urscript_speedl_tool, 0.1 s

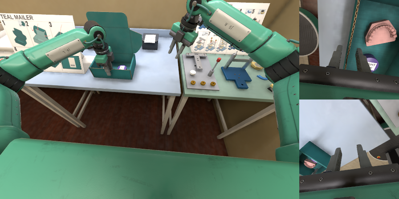R 125 324 513, -25 97 2, 74 21 -64, 36. L -230 425 495, 0 100 0, 9 0 100, 32. Base. Camera 481, 0 82 57, 100 0 0

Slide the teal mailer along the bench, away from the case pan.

speedl(in_tool([0.000, 0.000, 0.000, 0.00, 0.00, 0.00]), a=5) # right
rq_move(173) # right
speedl(in_tool([0.000, 0.000, 0.000, 0.00, 0.00, 0.00]), a=5) # left
rq_move(255) # left
set_base([0.000, 0.000, 0.00])
